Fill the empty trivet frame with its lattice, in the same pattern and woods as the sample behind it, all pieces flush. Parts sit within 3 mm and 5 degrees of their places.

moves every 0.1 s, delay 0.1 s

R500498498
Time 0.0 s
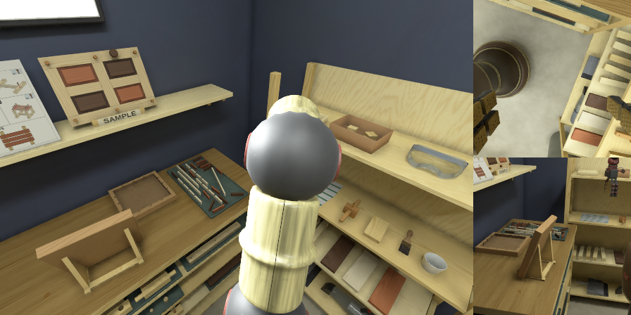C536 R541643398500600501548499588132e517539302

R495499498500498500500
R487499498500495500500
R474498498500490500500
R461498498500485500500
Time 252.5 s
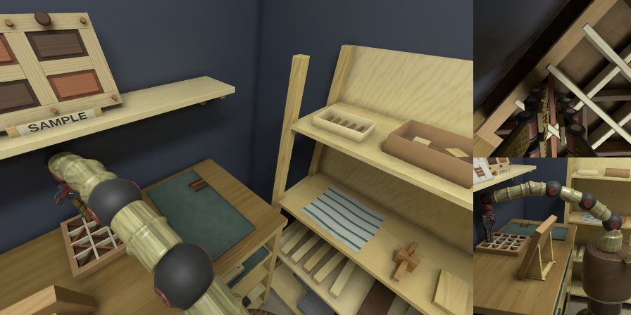C536 R350682397500600500600500493012e433595334

hold
R501495500
R501488500
R504483498
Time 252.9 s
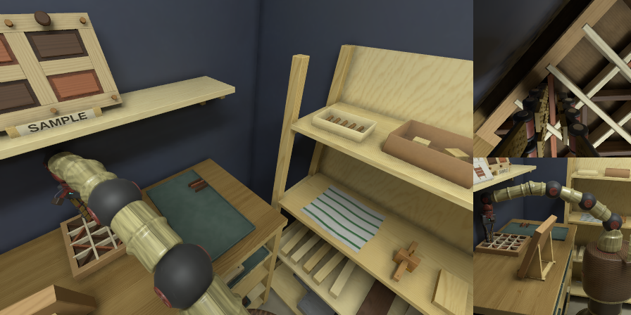C536 R350681397500600500600500493012e433594334

R511483495500501501500
R524487491500503500500
R539489486500505500500
R552491483500506500500
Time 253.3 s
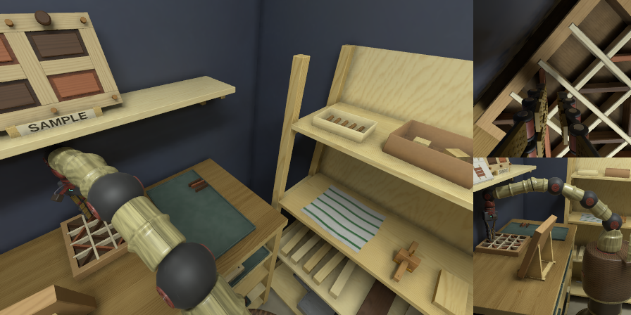C536 R355676395500600500600500491013e438587332

R563493483500507500500
R569496489500509500500
R571498497499511499500
R570499508499512499500
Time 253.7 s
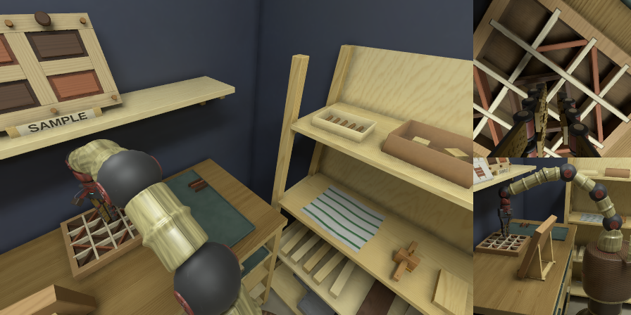C536 R383674390499600501598501478013e459564324

R567500520499513499500
R562499531500514499500
R556499542500514499500
R550499550500513499500
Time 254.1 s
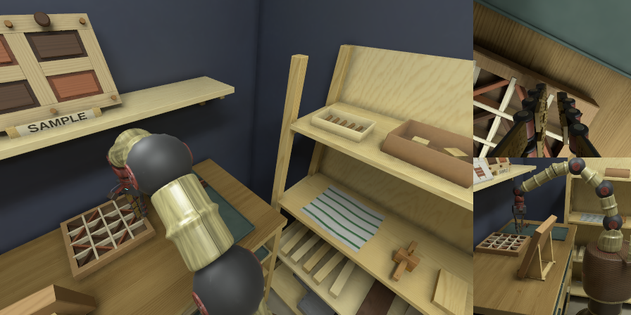C536 R410674399499600500591501459013e472559327

R545499555500513499500
R543498557500514499500
R543498557501514499500
R544498554501513499500
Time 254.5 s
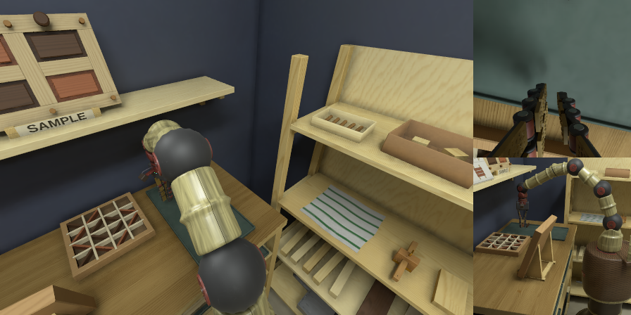C536 R428674420499600499583500444013e476563336

R545498549501512499500
R545500541501511499500
R541504529501509499500
R532507518501507499500
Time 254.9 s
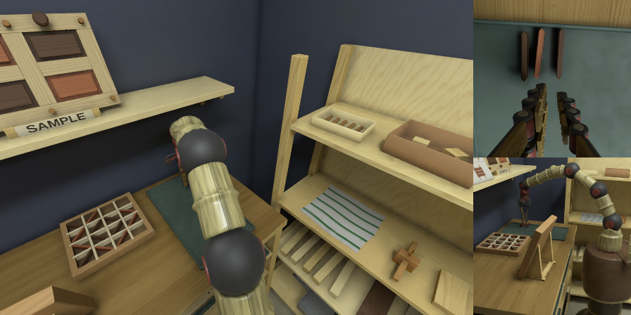C536 R449675442500600499570500429013e484571350

R520509509
R511508503501502500500
hold
hold
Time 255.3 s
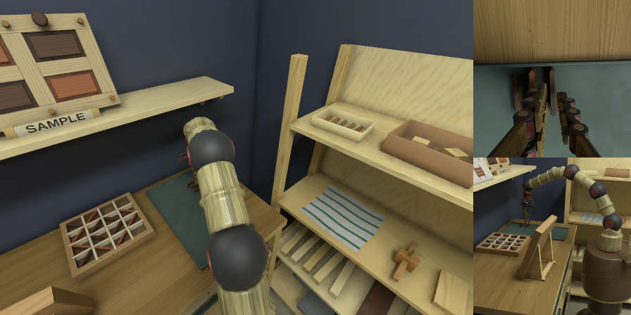C536 R457679446500600500566500425013e486573352

R500498499
hold
hold
hold
